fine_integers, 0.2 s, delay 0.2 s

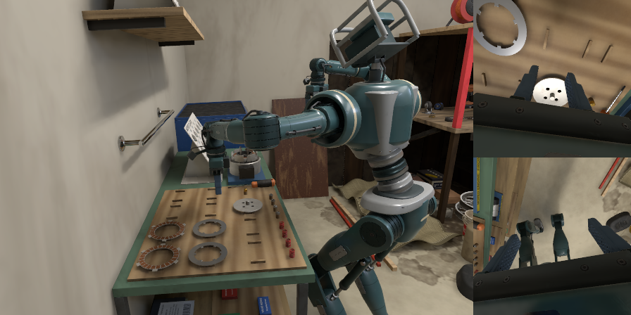R 388 -154 287, 0 0 -100, 0 -100 0, 110. L 308 484 106, -1 0 -100, 82 -57 -1, 44. Base. Camera -531 1033 536, 76 -58 -30, -62 -79 -5
38770,-15381,28666,-31382,24,-16,11000,30780,48415,10643,-27857,-14483,121,4428,0,0,0

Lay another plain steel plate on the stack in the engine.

38773,-15381,28667,-31390,23,-23,11000,24552,56465,8201,-27821,-14486,127,4428,-4,-12,-1
